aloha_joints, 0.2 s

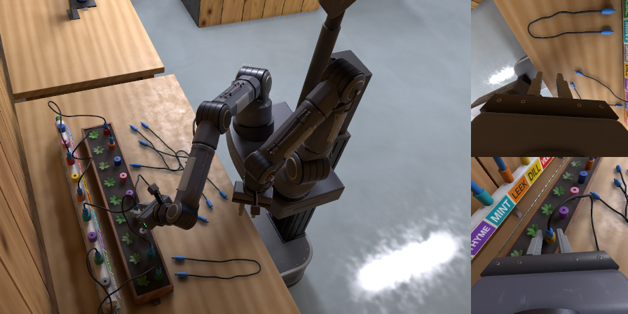R joints -42 86 2 41 115 -91 121, 579 80 86, 39 -67 -63, -86 -51 0, 29. L joints 84 -22 69 129 2 53 -137, 291 259 181, 0 0 -100, 86 -52 0, 28. Torso joints 501. Base. Camera 767 863 1326, -35 -54 -76, -90 41 13
[1.465, -0.390, 1.212, 2.254, 0.036, 0.931, -2.397, 0.26, -0.731, 1.509, 0.036, 0.722, 2.013, -1.582, 2.112, 0.26, 0.501, 0.000, 0.000, 0.000]

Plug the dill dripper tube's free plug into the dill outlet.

[1.465, -0.390, 1.213, 2.255, 0.036, 0.930, -2.396, 0.26, -0.748, 1.501, 0.043, 0.713, 2.018, -1.606, 2.104, 0.26, 0.501, 0.000, 0.000, 0.000]
